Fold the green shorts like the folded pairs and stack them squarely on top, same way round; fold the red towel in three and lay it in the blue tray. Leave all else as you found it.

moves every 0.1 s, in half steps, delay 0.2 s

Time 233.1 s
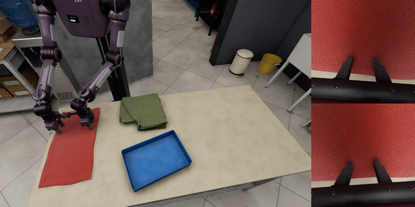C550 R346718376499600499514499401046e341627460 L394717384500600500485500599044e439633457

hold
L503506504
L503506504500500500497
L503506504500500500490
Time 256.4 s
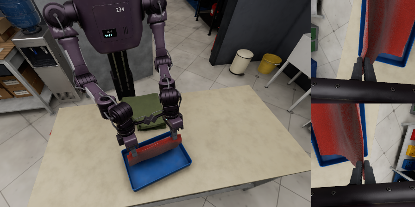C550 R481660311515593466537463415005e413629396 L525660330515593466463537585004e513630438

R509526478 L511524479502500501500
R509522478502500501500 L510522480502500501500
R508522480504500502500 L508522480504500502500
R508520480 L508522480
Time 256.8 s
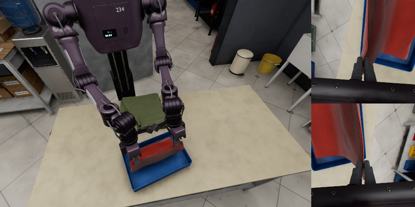C550 R483666305514594468537465414005e416626392 L528666325514594468463535586004e513628433

R508520481502500501500 L509522482502500501500
R507520483 L509520484
R509520484 L509518482502500501500
R508518481502500501500 L507518483
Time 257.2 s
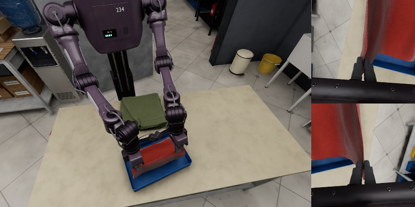C550 R485672300513595470538468413005e420621386 L530672319514594470462533587004e514623427

R507518483 L507518483501500503500
R507518483 L509518484
R505516487 L507514488502500501500
R503506493500500500500 L502508494
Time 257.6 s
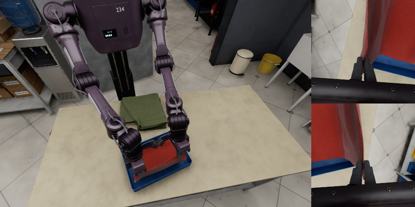C550 R487677295513595472538469413005e423616382 L532677314512595471462532587004e514619421

hold
hold
hold
hold
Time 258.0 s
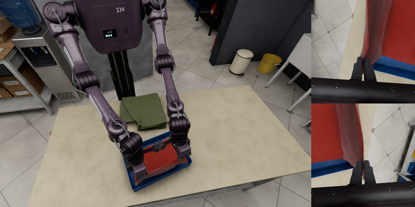C550 R488678294513595472538469413005e425614380 L533678313512595471462531587004e514617419

hold
hold
hold
hold
R498492504 L498492504
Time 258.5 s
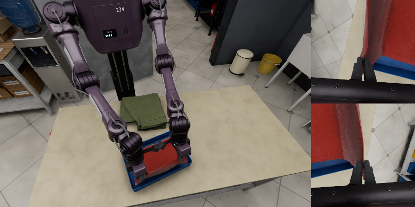C550 R488678294513595472538469413005e425614380 L533678313512595471462531587004e514617419

R498486504 L501486503
R498482504 L501482503
R497480503 L501480503
R497478501 L498478504
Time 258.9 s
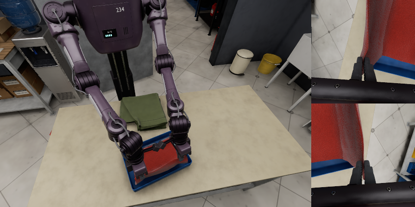C550 R488676294513595471538469413005e424614380 L533677313512595471462531587004e514617419

R499476502 L499476502
R499474502498500499500 L501476503500500500500
R499476502 L501474503498500499500
R498478504 L498478504
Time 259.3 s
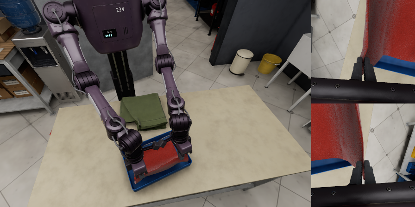C550 R488671293513595471538468413005e424615380 L533671313512595471462532587004e514617420

R499478502 L498480504
R499482502 L499482502
R499484502 L499486502
L499492502
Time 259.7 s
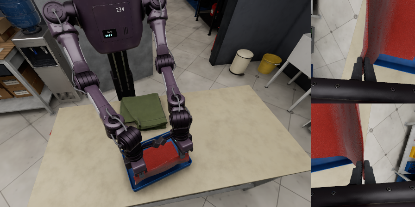C550 R488668293513595471538468413005e424615380 L533668313513595470462532587004e515617420

hold
hold
hold
hold
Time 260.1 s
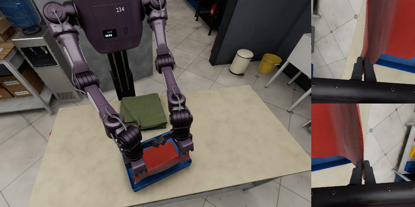C550 R488666293513595471538468413005e424615380 L533666312513595471462532587004e515617420

L500496506
R498498506
hold
L498498504
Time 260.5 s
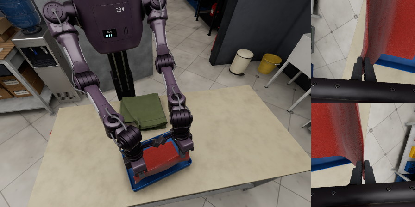C550 R488666293513595471538468413005e424615380 L533666313513595470462532587004e515617420

R497496501498500499500
hold
hold
hold
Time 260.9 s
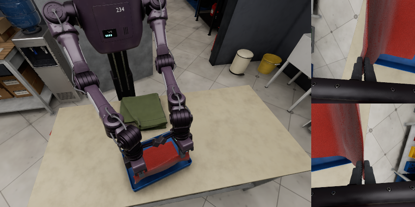C550 R488666293513595470538467413005e424615381 L533666313513595471462532587004e515617420

hold
hold
hold
hold
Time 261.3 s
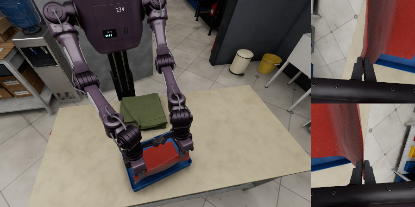C550 R488666293513595470538467413005e424615381 L533666313513595470462532587004e515617420

hold
hold
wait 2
R498508506 L498508504
R497516507502500501500 L498516506
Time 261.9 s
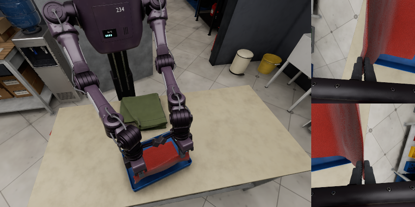C550 R488666293513595470538467413005e424615381 L533666313513595470462532587004e515617420

R497520507 L497520507502500501500
R497518507502500501500 L498520510
R496518509 L496518509
R496518509 L496516509
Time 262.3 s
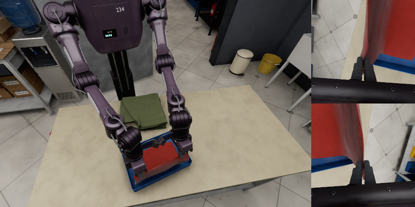C550 R488670294513595471538469413005e424615381 L532670313512595471462531587004e514618420

R494518510 L498516510502500501500
R494516510 L497516512
R495516511 L495516513
R495516513 L495516513
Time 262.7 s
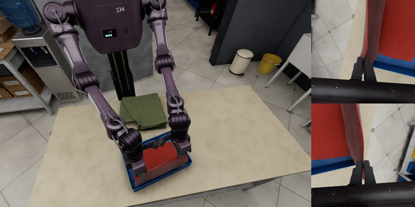C550 R487675296513595472538469413005e423617382 L532675315512595472462531587004e514619422

R492514514 L495514513
R492512514 L494512515
R494512515 L493512517
R494510515 L494510515
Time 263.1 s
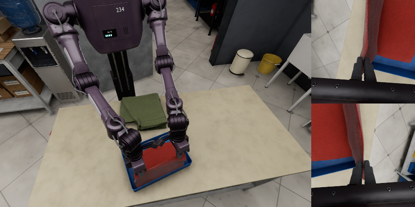C550 R486679298513595472538469413005e421619384 L531678317512595472462531587004e514621424

R492508514 L495508513e491502501
R493506512 L494508515
R495506513 L492506514
R494506515 L494504515
